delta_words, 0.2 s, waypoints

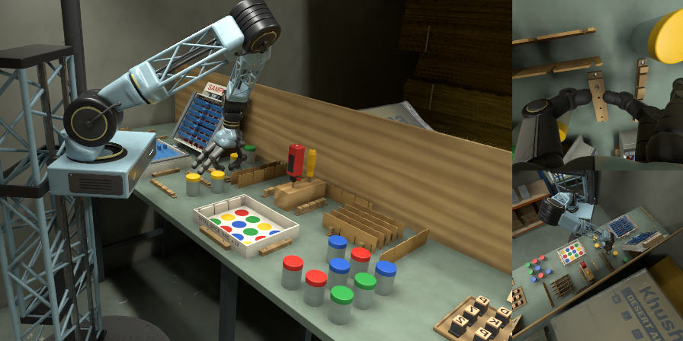R -81 626 1581, -7 100 0, -87 -6 -49, 16, tips 0 -21 158, 30 124 157, 0 19 160, -30 125 157. Base. Camera 672, 2 37 93, 100 -6 0

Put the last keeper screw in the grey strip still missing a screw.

R left 2 down 8 near 1 open 1t500499500i500500500m500500500r500500500 B500500500
